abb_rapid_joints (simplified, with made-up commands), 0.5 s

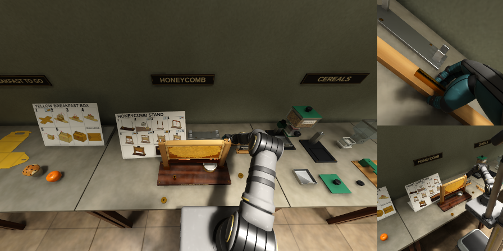R joints 25 65 8 76 63 20 -79, 611 -99 14, -1 21 -98, 100 5 0, 26, tips 13 22 104, 19 60 105, 5 60 105. Torso joints 589. Base. Head 0 45. Camera 21 159 784, 71 0 -71, 0 -100 0
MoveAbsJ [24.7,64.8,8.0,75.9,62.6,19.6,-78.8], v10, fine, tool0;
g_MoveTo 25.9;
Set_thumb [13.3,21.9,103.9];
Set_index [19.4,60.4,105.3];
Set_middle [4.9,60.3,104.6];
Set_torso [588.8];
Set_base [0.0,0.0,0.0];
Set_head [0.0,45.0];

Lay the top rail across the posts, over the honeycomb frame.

MoveAbsJ [21.9,55.2,3.9,81.1,59.4,23.4,-71.2], v100, fine, tool0;
g_MoveTo 11.1;
Set_thumb [15.6,48.9,92.9];
Set_index [18.5,45.3,101.1];
Set_middle [4.9,45.3,99.6];
Set_base [0.1,-0.1,0.0];
Set_head [-0.1,44.9];
